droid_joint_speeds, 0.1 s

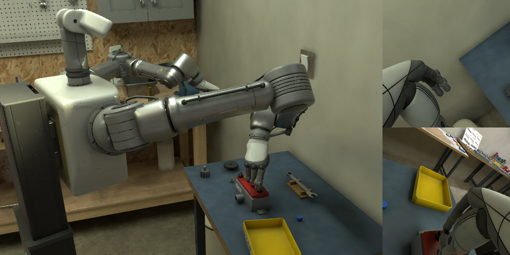R joints 95 56 -112 95 -67 96 12, 482 -276 79, -6 -3 -100, -81 -59 7, 1, tips 18 38 122, 19 62 124, 7 49 68, -11 47 60. L joints 73 61 -67 130 55 -74 70, 605 127 182, 0 0 -100, -95 31 0, 67, tips 12 -9 134, 26 -92 136, 6 -93 136, -11 -44 71. Torso joints 705. Base. Camera -232 -1016 692, 50 78 -37, 83 -55 -4

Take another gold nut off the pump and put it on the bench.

[0.11, -0.02, 0.02, 0.20, -0.30, 0.08, -0.35, 1.00, 0.000, 0.000, 0.000, 0.000, 0.000, 0.000, 0.000, 0.000, 0.000, 0.000, 0.000, 0.000, 0.00, 0.00, 0.00, 0.00, 0.00, 0.00, 0.00, 0.36, 0.000, 0.000, 0.000, 0.000, 0.000, 0.000, 0.000, 0.000, 0.000, 0.000, 0.000, 0.000, 0.000, 0.000, 0.000, 0.00]
